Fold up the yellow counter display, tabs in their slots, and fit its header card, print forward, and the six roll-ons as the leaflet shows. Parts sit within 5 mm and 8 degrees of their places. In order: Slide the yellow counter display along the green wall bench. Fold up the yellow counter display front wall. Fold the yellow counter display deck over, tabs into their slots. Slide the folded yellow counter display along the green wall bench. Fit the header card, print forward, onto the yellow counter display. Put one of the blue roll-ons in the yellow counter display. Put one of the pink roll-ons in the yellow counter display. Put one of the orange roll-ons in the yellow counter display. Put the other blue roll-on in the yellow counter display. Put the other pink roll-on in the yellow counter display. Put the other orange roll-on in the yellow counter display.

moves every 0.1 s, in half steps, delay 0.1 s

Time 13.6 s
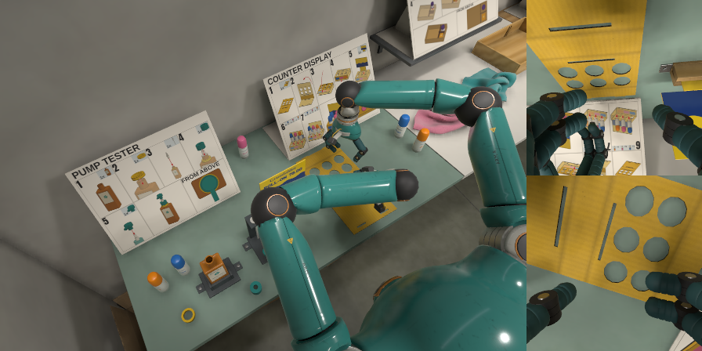C556 R552716417507599492428511568055t500460639i512532632m488532632e616648393 L551707386469575559408493461056t500541646i512469647m488469647e498651332

R467546548501540497500t500502496 L530560527507504505500t500495499i500507499m500507499
R482528526502524499500t500501497 L518534515506502503500t500497499i500501499m500501499
R495508507t500501501i500499500m500499500 L506512503503502501500t500495499i500503499m500503499
R500498500t500502502i500497499m500497499 Lt500497500i500498500m500498500
Rt500501499i500501500m500501500
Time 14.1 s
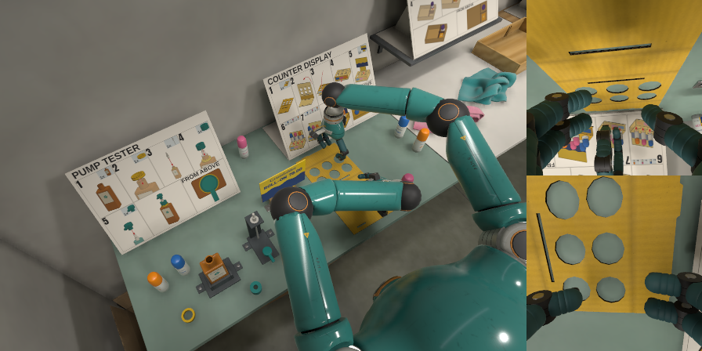C556 R546725427506599489451512586048t500466631i512531631m488531631e604656394 L557720391468570564408492463042t500532645i512473646m488473646e506659337

R500502500i500501500m500501500 L498502501
R503518496501500502500 L495518503
R506534494504500503500 L490532503500498500500
R508540493 L489536501
R506536494503500501500 L492534502e499516503
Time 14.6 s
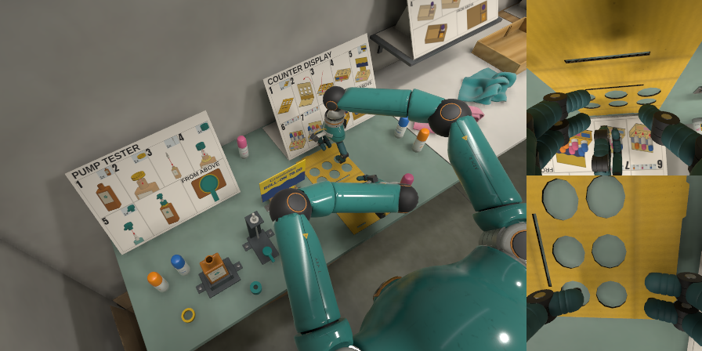C556 R546728426505599490451511586047t500467630i512531630m488531630e606656394 L557722392468570564407492463041t500530645i512471646m488471646e505662337

R503530496 L496528500e501510502
R502524499501498502500 L500524500e504510503
R502524499 L502522499
R502518499 L502516499
R505510493 L505514493
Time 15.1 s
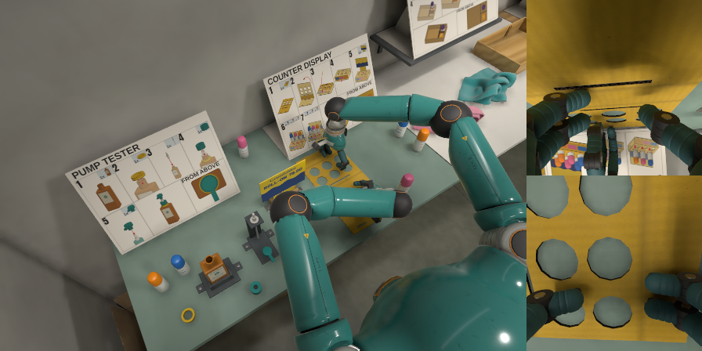C556 R548737426504600492450509586047t500467630i512531630m488531630e608659396 L555730392468570564408493462041t500530645i512472646m488471646e506665338

R513508486 L512512484
R523508480i500500501m500500501 L523512476
R531506474 L529512470i500496502
R536506469m500500502e538482500 L535510467i500494503
R536506469e534484500 L531506469i500494503
